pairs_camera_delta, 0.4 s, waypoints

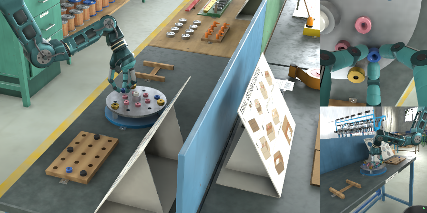R -138 -71 1847, -1 86 50, -80 -31 51, 19, tips 0 -17 152, 16 9 152, -15 9 152. Base. Camera 940, 1 -86 -50

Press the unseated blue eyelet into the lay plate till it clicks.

position x=+0 y=-1 z=-1 grip=+8 thumb thumb_x=+0 thumb_y=-4 thumb_z=+0 index index_x=+3 index_y=+2 index_z=+0 middle middle_x=-4 middle_y=+3 middle_z=+0 | base forward=+0 left=+0 turn_left=+0.0
